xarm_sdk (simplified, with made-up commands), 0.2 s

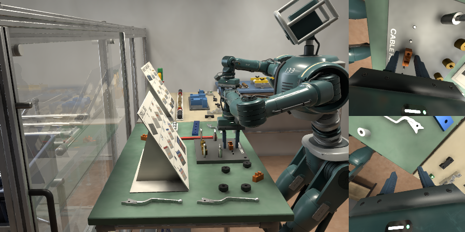R 300 -399 136, 0 -1 -100, 77 -64 1, 56. L 352 52 32, 0 -1 -100, 100 -1 0, 40. Base. Camera 546 1376 493, 3 -97 -24, -100 -2 -4
right.set_servo_cartesian([299.9, -399.1, 135.7, 179.5, 0.1, 50.0])
right.set_gripper_position(430)
left.set_servo_cartesian([352.2, 51.5, 31.8, 179.8, 0.4, 89.5])
left.set_gripper_position(309)
base.move(0.0, 0.0, 0.0)

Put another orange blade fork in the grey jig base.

left.set_servo_cartesian([352.2, 51.5, 33.3, 179.8, 0.5, 89.5])
base.move(0.0, 0.1, 0.0)
